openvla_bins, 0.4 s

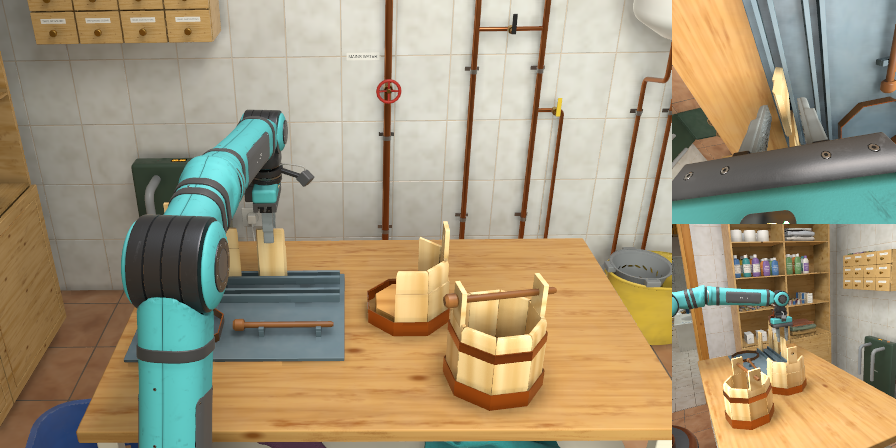R -139 18 1498, 2 89 46, -2 46 -89, 35. Camera 829, -2 -89 -46

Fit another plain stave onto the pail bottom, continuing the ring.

128 128 128 129 128 128 0
